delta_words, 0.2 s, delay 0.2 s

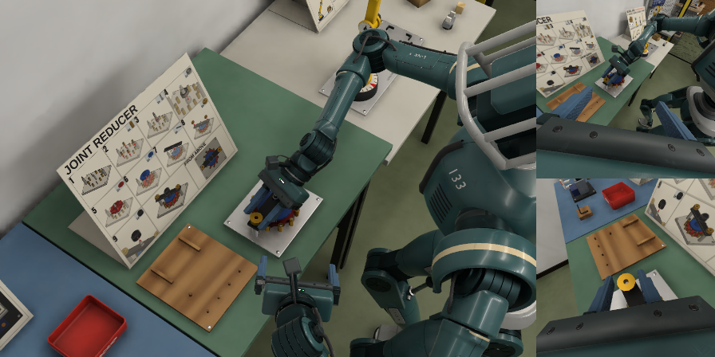R 30 1274 789, -61 64 -47, -62 -1 79, 42. L 98 1041 542, 7 51 86, 99 3 -10, 110. Base. Camera 1363, 4 82 58, 100 -4 0

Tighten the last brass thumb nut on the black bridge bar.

R left 1 away 1 tipaway 12 tipright 15 L right 0 B500500500
